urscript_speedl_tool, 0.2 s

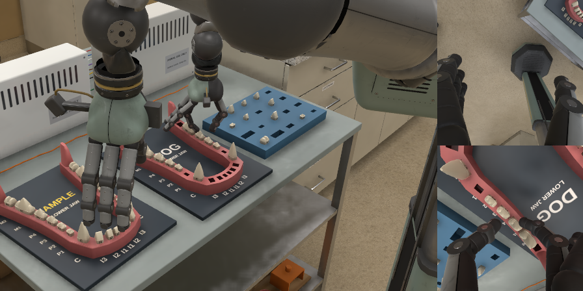R 2 785 1318, 1 100 -2, -99 1 -12, 25, tips 0 -22 145, 23 102 129, 0 21 147, -23 97 134. L -107 479 642, 0 100 0, 18 0 98, 126, tips 0 76 145, 23 -74 147, 0 -74 147, -23 -74 147. Base. Camera 882, 3 54 84, 100 -5 0

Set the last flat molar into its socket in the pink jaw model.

speedl(in_tool([-0.017, -0.141, -0.001, -0.03, -0.04, 0.69]), a=5) # right
rq_move(204) # right
set_thumb([0.000, 0.000, 0.000]) # right
set_index([0.000, 0.000, 0.000]) # right
set_middle([0.000, 0.000, 0.000]) # right
set_ring([0.000, -0.002, 0.007]) # right
speedl(in_tool([0.000, 0.000, 0.000, 0.00, 0.00, 0.00]), a=5) # left
rq_move(0) # left
set_thumb([0.000, 0.000, 0.000]) # left
set_index([0.000, 0.000, 0.000]) # left
set_middle([0.000, 0.000, 0.000]) # left
set_ring([0.000, 0.000, 0.000]) # left
set_base([0.000, 0.000, 0.00])
